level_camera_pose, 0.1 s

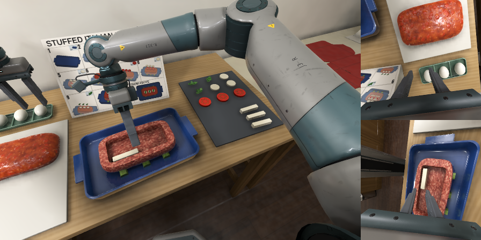R -142 446 300, 17 90 -39, -37 43 83, 31. L -542 446 458, 0 100 0, -95 0 -31, 54. Base. Head -9 49. Camera 545, 0 76 65, 100 0 0
R465611325517590461463543583031 L365612365500600500405500469054 B500500500 E500500

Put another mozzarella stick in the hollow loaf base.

R481611333514593466463537585031
